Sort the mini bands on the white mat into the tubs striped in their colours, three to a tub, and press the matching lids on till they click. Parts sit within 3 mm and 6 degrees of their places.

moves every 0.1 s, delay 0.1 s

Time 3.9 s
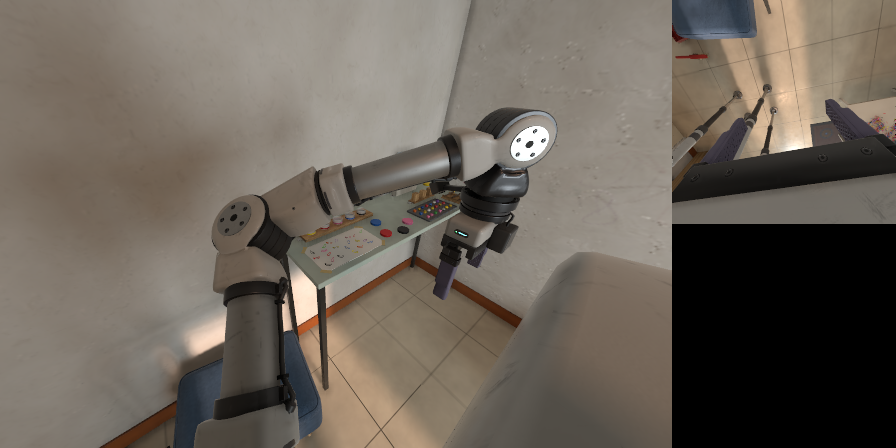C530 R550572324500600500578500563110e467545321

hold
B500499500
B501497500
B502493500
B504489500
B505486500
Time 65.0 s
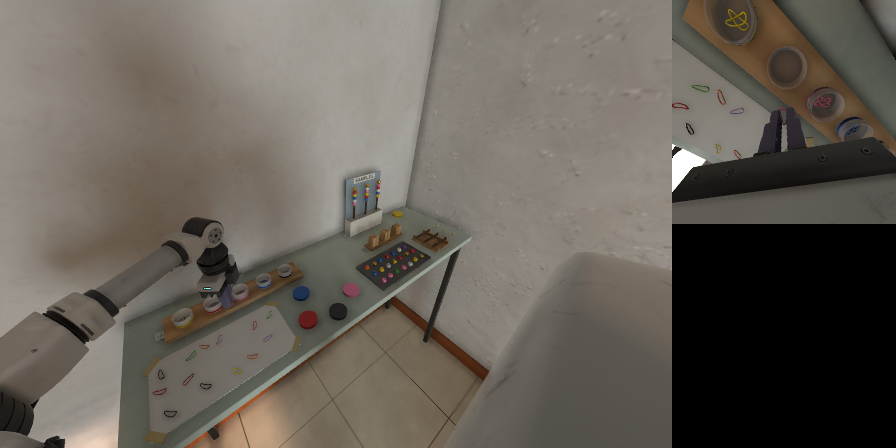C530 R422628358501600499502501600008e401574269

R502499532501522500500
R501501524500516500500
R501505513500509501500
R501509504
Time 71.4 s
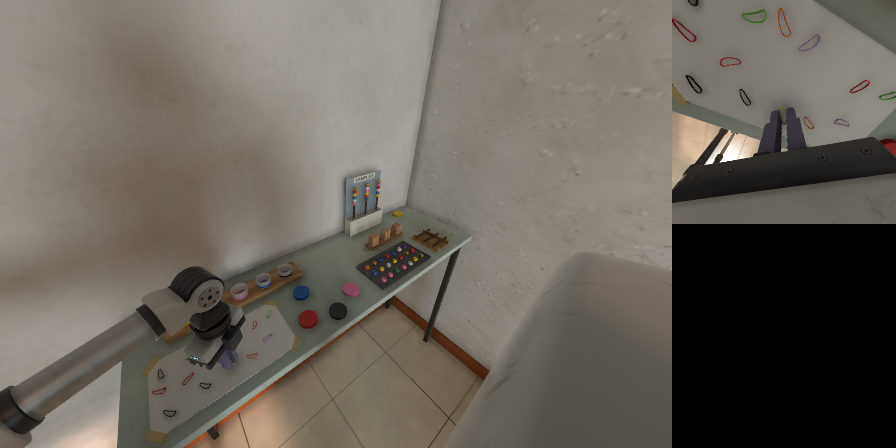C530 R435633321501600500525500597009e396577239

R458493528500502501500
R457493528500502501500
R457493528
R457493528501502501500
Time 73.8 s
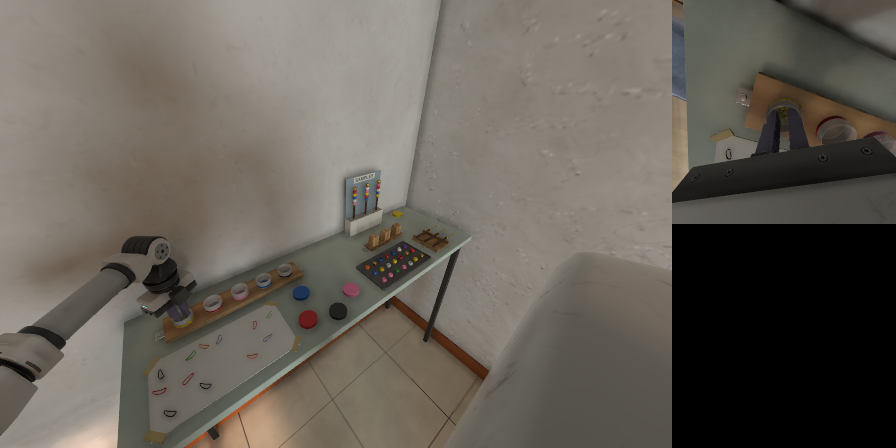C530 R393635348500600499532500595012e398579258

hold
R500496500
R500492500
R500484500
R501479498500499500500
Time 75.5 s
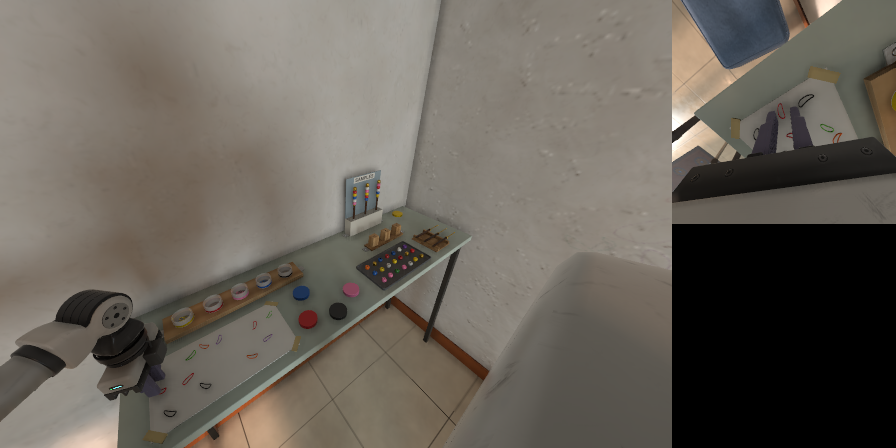C530 R403635307500600500468500595018e399578218

hold
R500501500
hold
hold
R500505500
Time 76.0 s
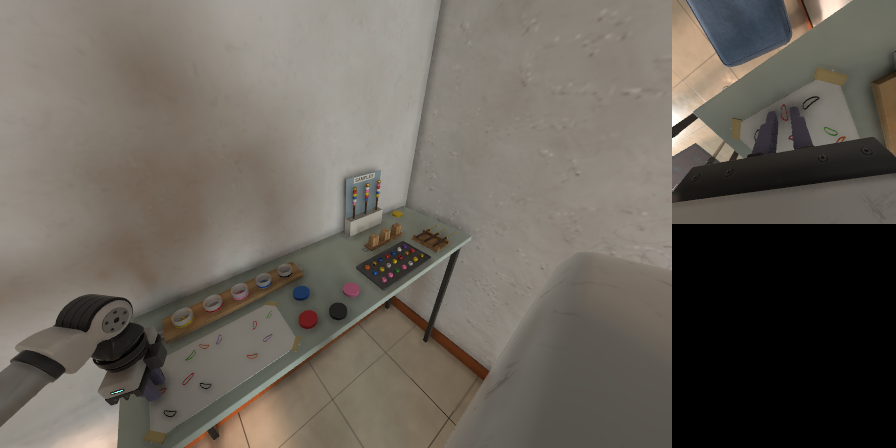C530 R403636307501600499466501594018e400579217

R500509500500501500500
R500507500
hold
R500501500
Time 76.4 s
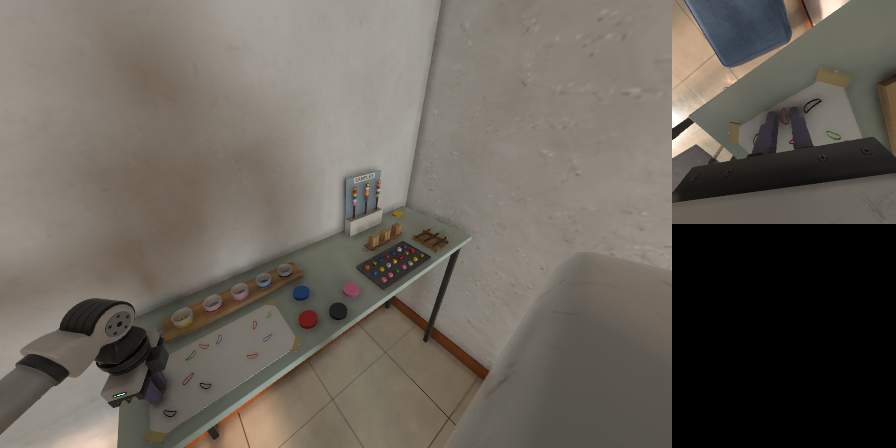C530 R403638307501600499467501594018e399580217

R500501500500500500488
hold
hold
hold
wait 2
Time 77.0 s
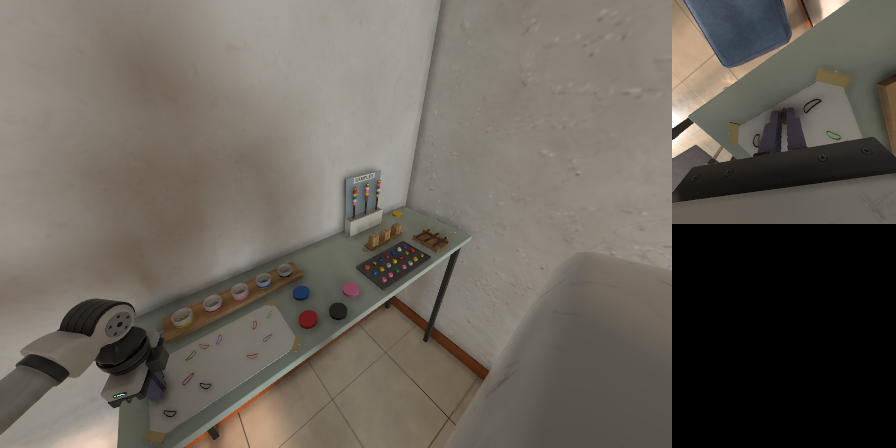C530 R403638307500600500467500594009e400580217

hold
R500501500500500500497
hold
R500501500500500500497
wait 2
R500494500
R501488503500499500500
R502486516500496500500
R503488531500493500500
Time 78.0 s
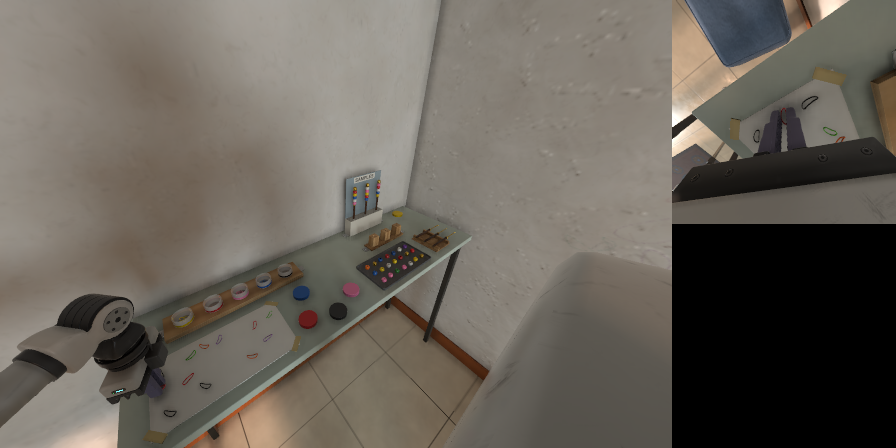C530 R403635308500600500466500594008e399579217

R504491542500491500500
R504492546500491500500
R504492547500491500500
R504492547500491500500
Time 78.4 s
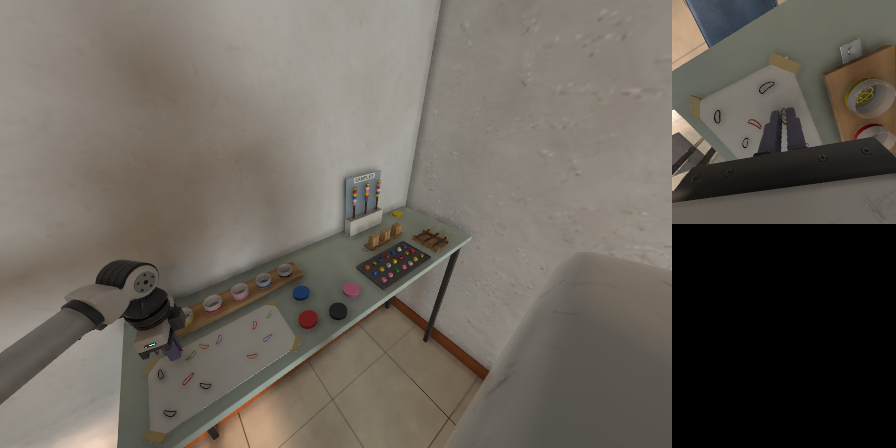C530 R405631325501600499454501589008e397576234

R505493548501491501500
R505494548501491501500
R504494546500491500500
R504495543500492500500
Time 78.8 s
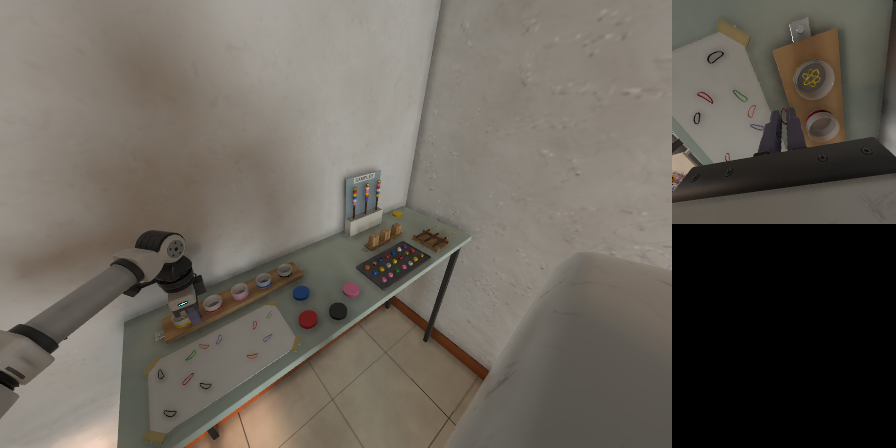C530 R406628346500600499443501582008e398573254

R503497536501492500500
R503500527501493501500
R501505514
R500510505
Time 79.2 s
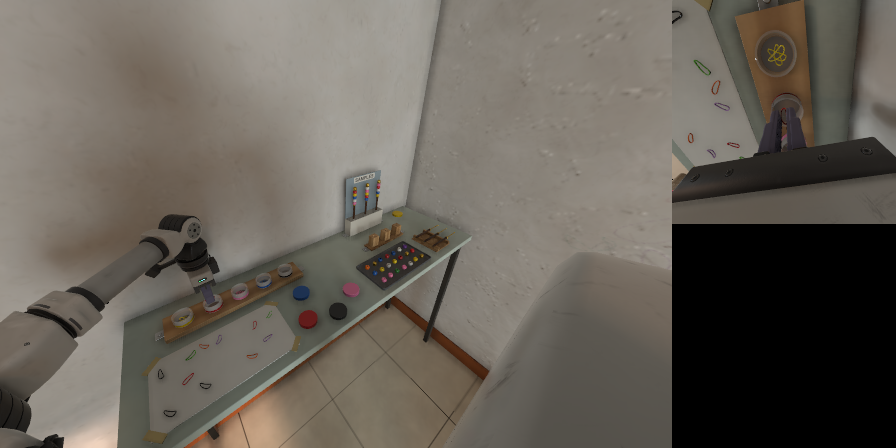C530 R408628359500600499434501575008e401572269

R499517500
R500521499
R500517500
R500510500
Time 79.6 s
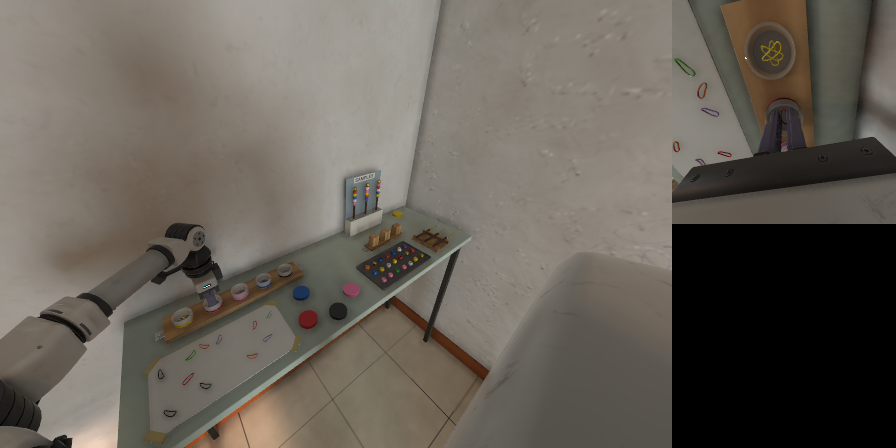C530 R407635360500600499434500575008e401575270

R500505500
hold
hold
R500500500500500500504
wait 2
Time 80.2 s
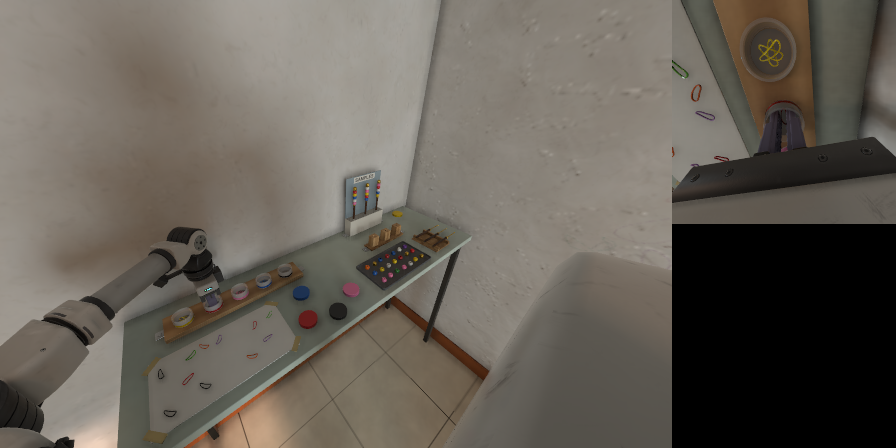C530 R407637360500600499434500575008e401577270

hold
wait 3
R500496500
R500490500
R500480500
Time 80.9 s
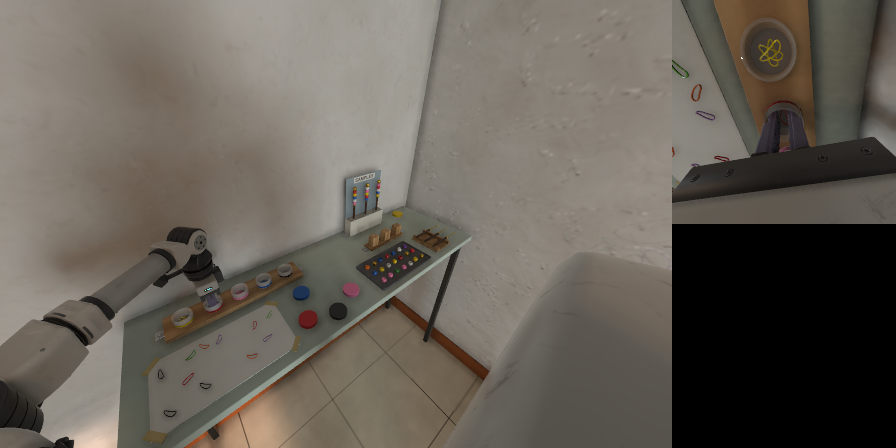C530 R407636360500600499434500575012e401576270

R502474499500498500500e501491500
R510478496500492500500
R520489491500485500506
R527498489500479500500
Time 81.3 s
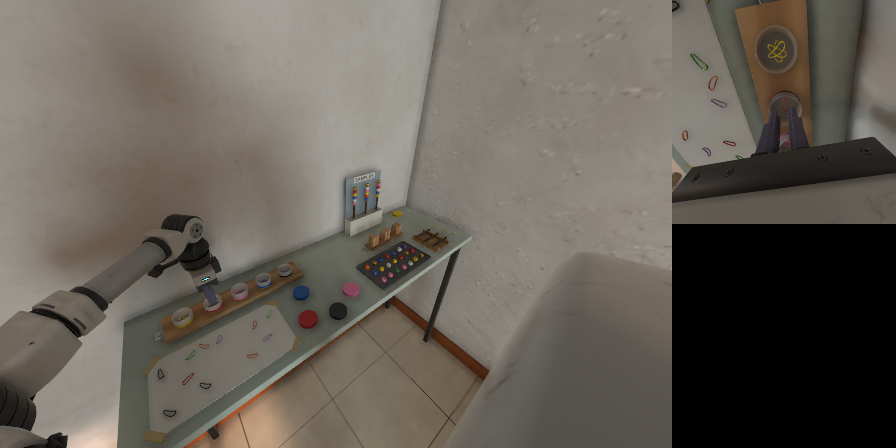C530 R409627359500600499431500572012e401573270

R529504488500474499500
R529508488500471499500
R530510488500469500500
R530511487500469500500
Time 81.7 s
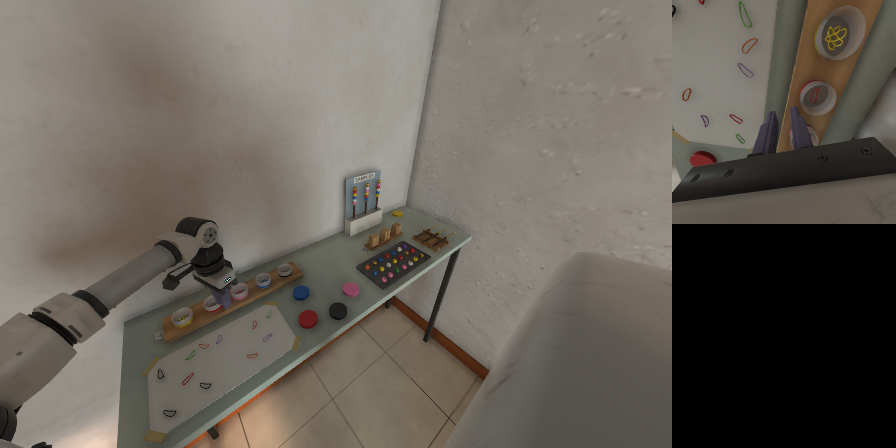C530 R421628354500600500410500543018e401571267

R530510487500469500500
R529509488500472499500
R527509489500476499500
R522508491500481500500
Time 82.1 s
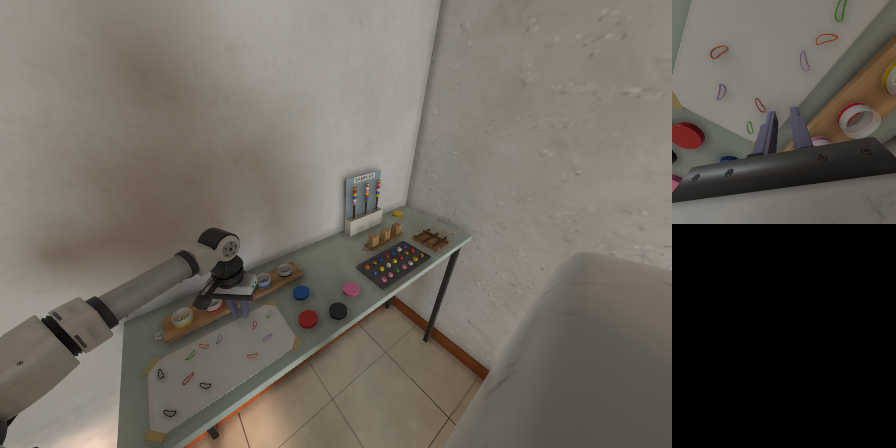C530 R434632349500600500400500501018e400571266

R516506493500486500500
R509505496500492500500
R503505499
hold
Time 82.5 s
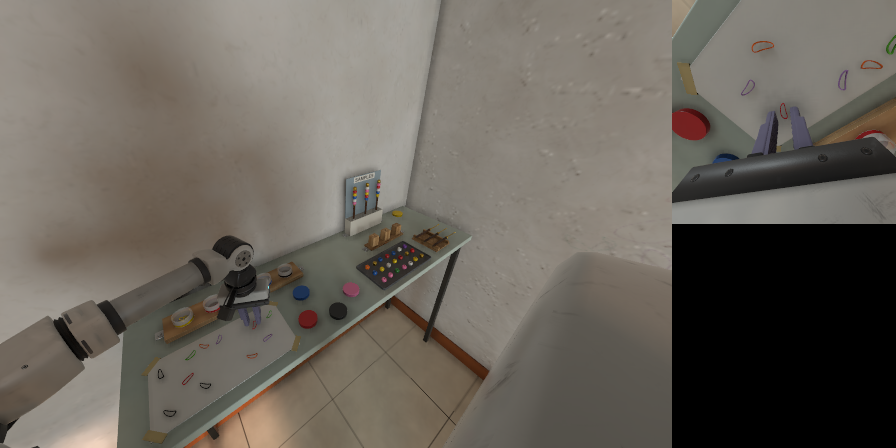C530 R441635346500600500402500479018e400570266

hold
hold
R500505500
R500509500
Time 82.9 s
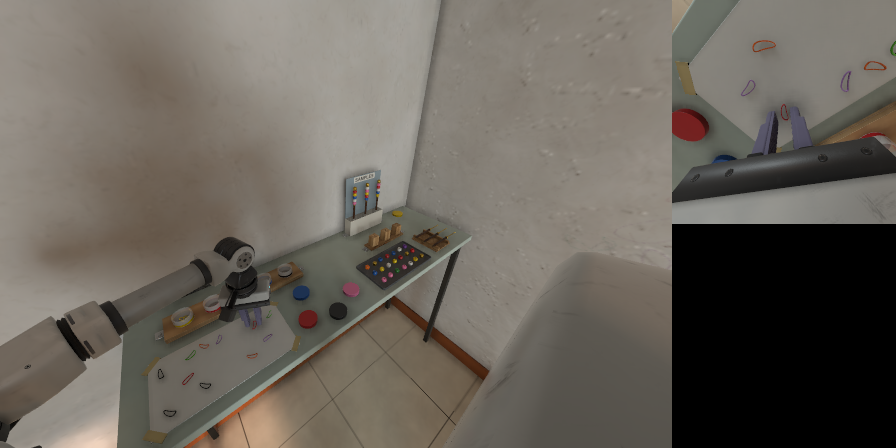C530 R441636346500600500402500479018e401571266

R500508500
hold
hold
R500501500500500499488
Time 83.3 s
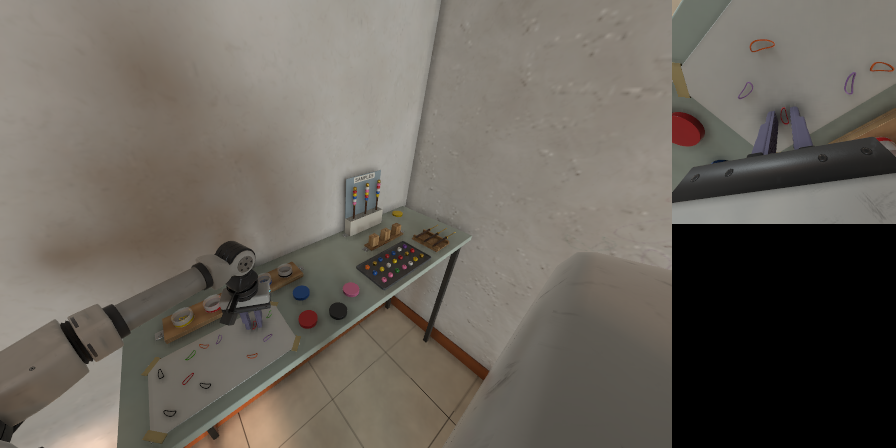C530 R441638346500600500402500479018e400572266

hold
hold
hold
hold
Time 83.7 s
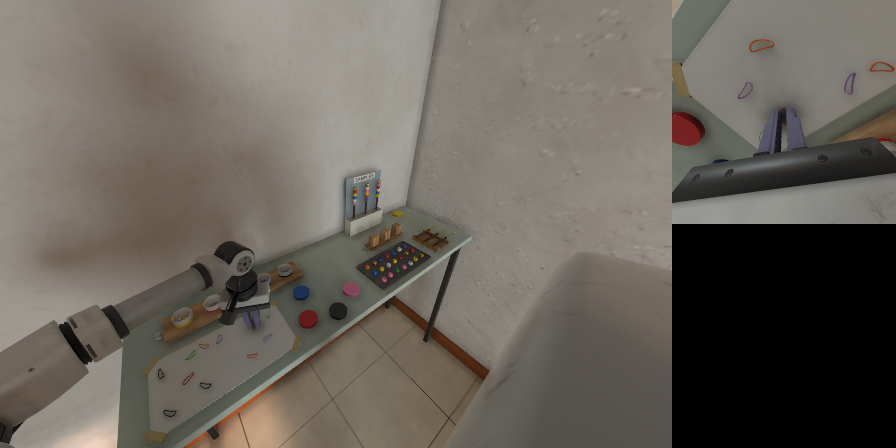C530 R441638346500600500402500479009e400572266

hold
R500501500500500500497
hold
R500501500500500500497
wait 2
R500494500
R498488501
R484483506
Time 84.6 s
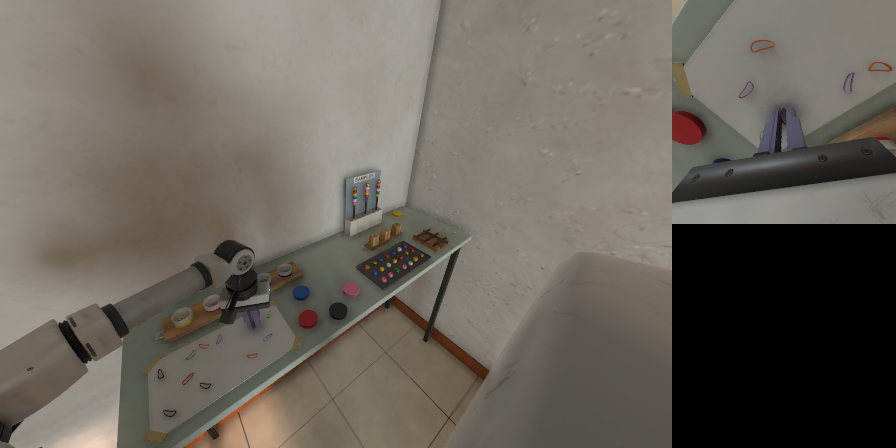C530 R441637346500600500402500479008e400572266

R469483513
R458484517499501500500
R454486519
R453489519
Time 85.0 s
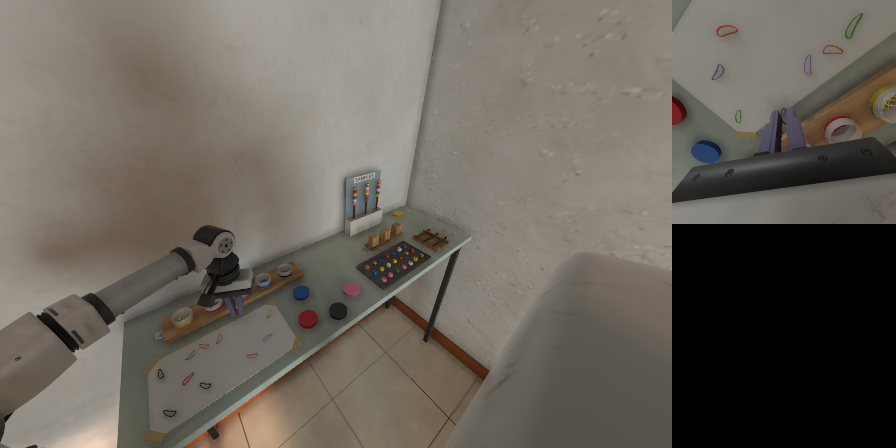C530 R427630351500600499402500480008e401569266

R455492519
R463496516
R473500511
R485506506
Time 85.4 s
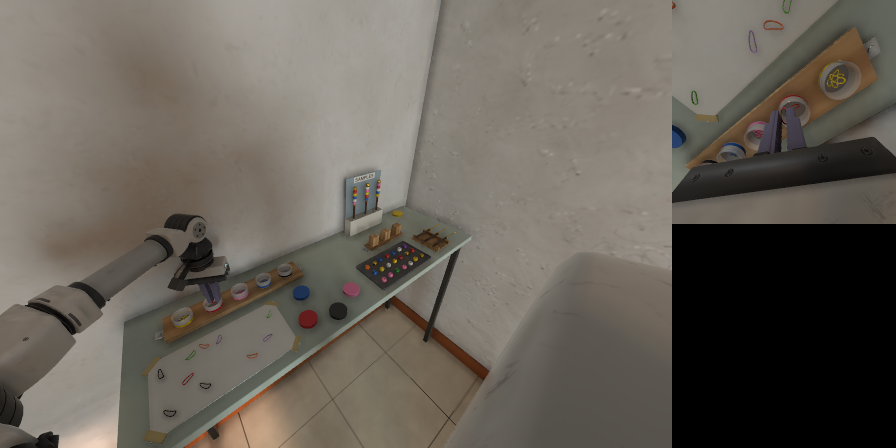C530 R410627358501600499402500480008e402569269

R495510503
R500515501
R500517500e498512498
R500514500
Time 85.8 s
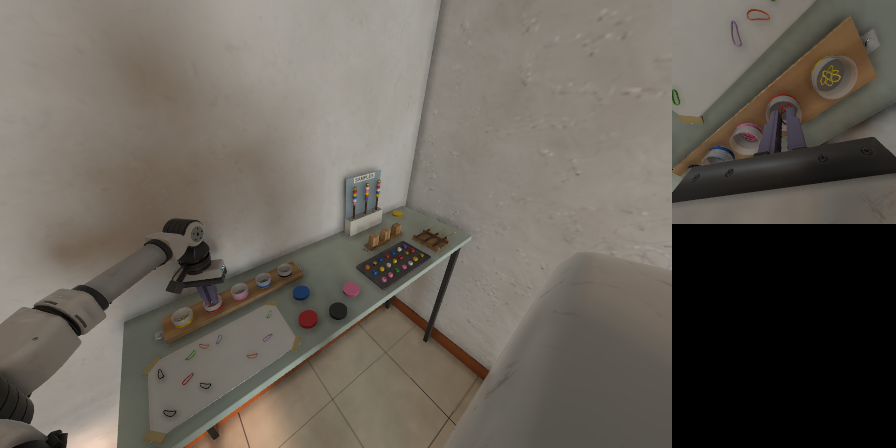C530 R407632360500600499402500480008e402571271

R500509500
R500504500
hold
hold
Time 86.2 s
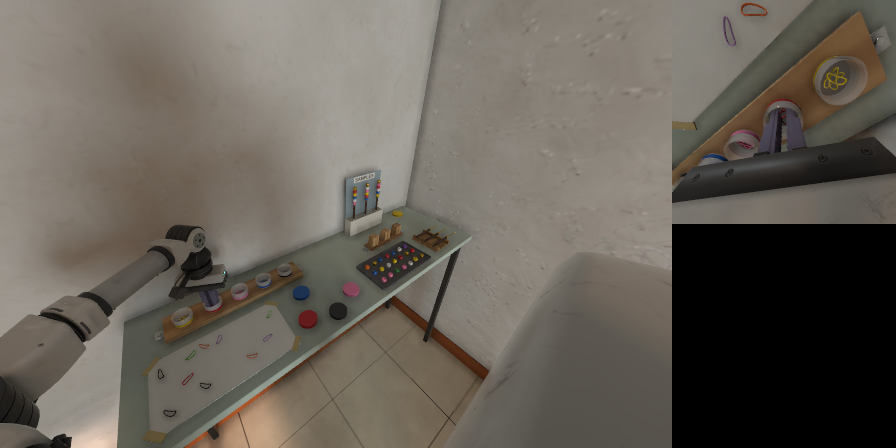C530 R407635360500600499402500480008e401574271

hold
R500500500500500500504
hold
hold
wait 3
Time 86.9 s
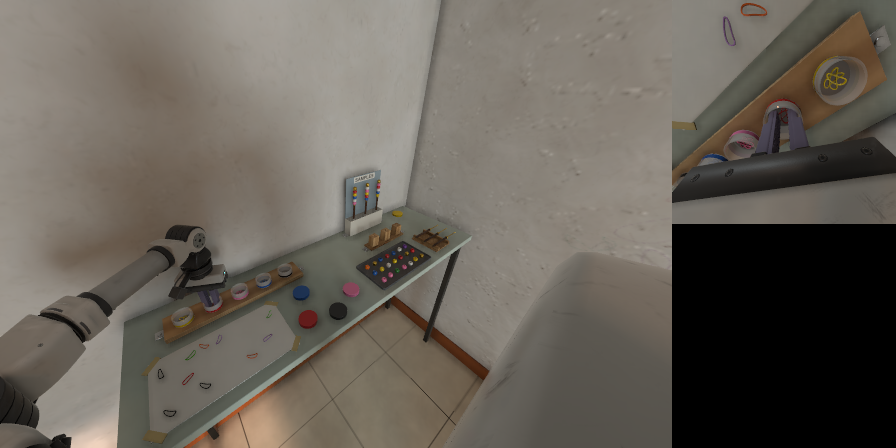C530 R407635359500600499402500480012e401574270

hold
R500496500
R500491500
R500482500
R501477497500501500500
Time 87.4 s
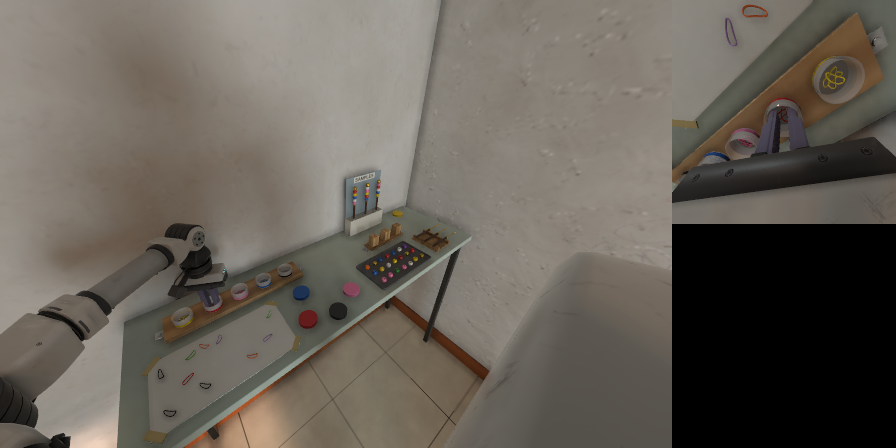C530 R407634359500600499402500480012e402573270

R503482482500507500500
R505492465500513500506
R506501453500515500500
R507506449500515500500
